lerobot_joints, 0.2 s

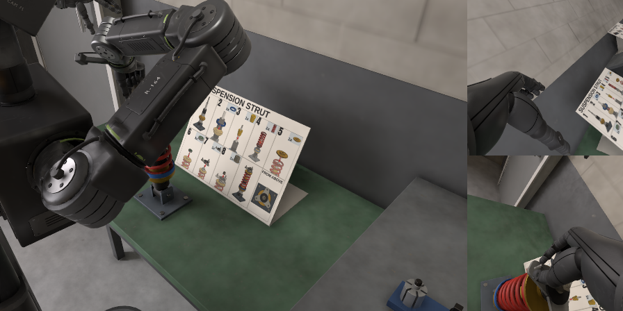R joints 124 3 -95 115 84 -56 71, 320 170 365, 0 0 -100, 61 79 0, 5, tips 13 27 105, 13 52 106, 6 36 62, -8 34 55, -18 33 50. L joints 127 107 -96 101 133 -65 -34, 401 451 461, 41 -43 -81, -71 41 -57, 81, tips 13 10 103, 18 -89 104, 3 -90 105, -11 -90 102, -24 -88 86. Torso joints 680. Base. Camera -37 -694 835, 51 63 -59, 78 -63 0
{"right_j1.pos": 123.6, "right_j2.pos": 2.5, "right_j3.pos": -94.7, "right_j4.pos": 115.3, "right_j5.pos": 83.9, "right_j6.pos": -56.5, "right_j7.pos": 70.5, "right_grip.pos": 6, "right_thumb_x.pos": 12.8, "right_thumb_y.pos": 26.6, "right_thumb_z.pos": 104.7, "right_index_x.pos": 13.0, "right_index_y.pos": 51.8, "right_index_z.pos": 105.7, "right_middle_x.pos": 5.6, "right_middle_y.pos": 36.3, "right_middle_z.pos": 61.9, "right_ring_x.pos": -8.3, "right_ring_y.pos": 34.2, "right_ring_z.pos": 55.2, "right_little_x.pos": -18.3, "right_little_y.pos": 32.9, "right_little_z.pos": 49.5, "left_j1.pos": 127.2, "left_j2.pos": 107.2, "left_j3.pos": -95.8, "left_j4.pos": 100.7, "left_j5.pos": 132.9, "left_j6.pos": -65.4, "left_j7.pos": -33.9, "left_grip.pos": 100, "left_thumb_x.pos": 12.6, "left_thumb_y.pos": 10.3, "left_thumb_z.pos": 103.3, "left_index_x.pos": 17.7, "left_index_y.pos": -89.1, "left_index_z.pos": 104.2, "left_middle_x.pos": 3.3, "left_middle_y.pos": -89.5, "left_middle_z.pos": 105.2, "left_ring_x.pos": -10.5, "left_ring_y.pos": -90.1, "left_ring_z.pos": 102.1, "left_little_x.pos": -23.6, "left_little_y.pos": -87.9, "left_little_z.pos": 85.7, "t1.pos": 680.1, "forward.pos": 0.0, "left.pos": 0.0, "turn_left.pos": 0.0}

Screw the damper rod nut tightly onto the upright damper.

{"right_j1.pos": 123.7, "right_j2.pos": 2.5, "right_j3.pos": -94.7, "right_j4.pos": 115.3, "right_j5.pos": 83.9, "right_j6.pos": -56.5, "right_j7.pos": 70.5, "right_grip.pos": 0, "right_thumb_x.pos": 12.7, "right_thumb_y.pos": 31.7, "right_thumb_z.pos": 104.7, "right_index_x.pos": 14.0, "right_index_y.pos": 45.7, "right_index_z.pos": 105.7, "right_middle_x.pos": 5.5, "right_middle_y.pos": 36.3, "right_middle_z.pos": 62.0, "right_ring_x.pos": -8.4, "right_ring_y.pos": 34.3, "right_ring_z.pos": 54.8, "right_little_x.pos": -17.8, "right_little_y.pos": 33.0, "right_little_z.pos": 48.7, "left_j1.pos": 127.2, "left_j2.pos": 107.2, "left_j3.pos": -95.8, "left_j4.pos": 100.7, "left_j5.pos": 132.9, "left_j6.pos": -65.4, "left_j7.pos": -33.9, "left_grip.pos": 100, "left_thumb_x.pos": 12.6, "left_thumb_y.pos": 10.3, "left_thumb_z.pos": 103.3, "left_index_x.pos": 17.7, "left_index_y.pos": -89.1, "left_index_z.pos": 104.2, "left_middle_x.pos": 3.3, "left_middle_y.pos": -89.5, "left_middle_z.pos": 105.2, "left_ring_x.pos": -10.6, "left_ring_y.pos": -90.1, "left_ring_z.pos": 102.1, "left_little_x.pos": -23.7, "left_little_y.pos": -87.9, "left_little_z.pos": 85.7, "t1.pos": 680.1, "forward.pos": -0.2, "left.pos": -0.1, "turn_left.pos": 0.0}
